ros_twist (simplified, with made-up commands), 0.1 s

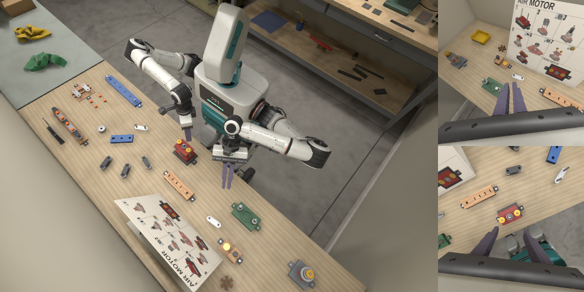R 326 -14 202, 0 0 -100, -60 -80 0, 69. L 410 287 223, 47 33 -82, 57 -82 0, 9. Base. Camera 700 456 1151, -38 -29 -88, -65 76 3

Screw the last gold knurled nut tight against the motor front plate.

finished: true
